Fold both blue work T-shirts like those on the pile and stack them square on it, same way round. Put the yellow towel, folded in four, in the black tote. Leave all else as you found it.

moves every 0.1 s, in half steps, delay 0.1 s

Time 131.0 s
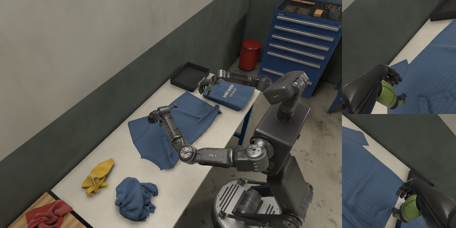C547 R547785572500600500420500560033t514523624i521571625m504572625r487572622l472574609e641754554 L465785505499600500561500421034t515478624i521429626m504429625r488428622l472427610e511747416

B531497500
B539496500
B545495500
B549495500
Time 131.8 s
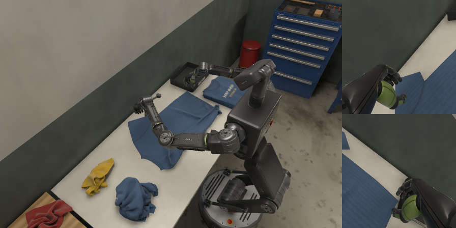C547 R519786598500600500420500560033t514523624i521571625m504572625r487572622l472574609e616754577 L438786531500600500561500421034t515478624i521429626m504429625r488428622l472427610e486747440

B541496499
B536497499
B527497500
B518498501
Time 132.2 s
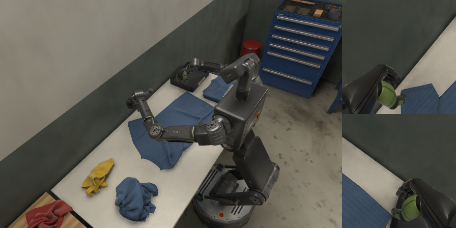C547 R507786610500600500420500560033t514523624i521571625m504572625r487572622l472574609e603754589 L425786543500600499561500421034t515478624i521429626m504429625r488428622l472427610e472747452

B509499500
hold
hold
hold
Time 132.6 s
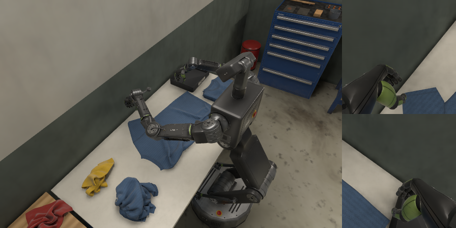C547 R505786612500600500420500560033t514523624i521571625m504572625r487572622l472574609e599754593 L423786544499600500561500421034t515478624i521429626m504429625r488428622l472427610e468747455

hold
hold
hold
hold
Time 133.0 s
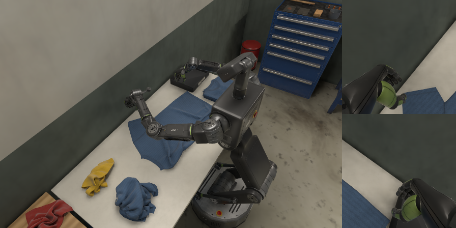C547 R505786612500600500420500560033t514523624i521571625m504572625r487572622l472574609e599754593 L423786545500600500561500421034t515478624i521429626m504429625r488428622l472427610e469747456

hold
hold
R506514491500502500500 L498516491500506500500
R509532486500504500500 L495534486500512500500
